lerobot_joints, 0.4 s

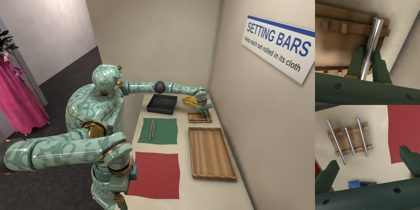R joints 38 131 -15 113 164 -107 42, 332 -464 248, 0 0 -100, 0 100 0, 110. L joints 99 13 -86 34 -126 84 88, 759 210 26, 33 0 -95, 95 0 33, 18. Torso joints 225. Base. Camera 479 -734 786, -8 82 -57, 100 5 -5
{"right_j1.pos": 38.3, "right_j2.pos": 131.2, "right_j3.pos": -15.3, "right_j4.pos": 113.4, "right_j5.pos": 163.9, "right_j6.pos": -107.4, "right_j7.pos": 42.2, "right_grip.pos": 100, "left_j1.pos": 99.3, "left_j2.pos": 13.3, "left_j3.pos": -86.2, "left_j4.pos": 34.0, "left_j5.pos": -125.7, "left_j6.pos": 83.7, "left_j7.pos": 87.9, "left_grip.pos": 16, "t1.pos": 225.2, "forward.pos": 0.0, "left.pos": 0.0, "turn_left.pos": 0.0}

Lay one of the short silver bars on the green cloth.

{"right_j1.pos": 38.3, "right_j2.pos": 131.2, "right_j3.pos": -15.3, "right_j4.pos": 113.4, "right_j5.pos": 163.9, "right_j6.pos": -107.3, "right_j7.pos": 42.2, "right_grip.pos": 100, "left_j1.pos": 99.2, "left_j2.pos": 13.6, "left_j3.pos": -86.0, "left_j4.pos": 34.6, "left_j5.pos": -125.5, "left_j6.pos": 83.5, "left_j7.pos": 88.1, "left_grip.pos": 10, "t1.pos": 225.2, "forward.pos": -0.1, "left.pos": -0.1, "turn_left.pos": 0.0}
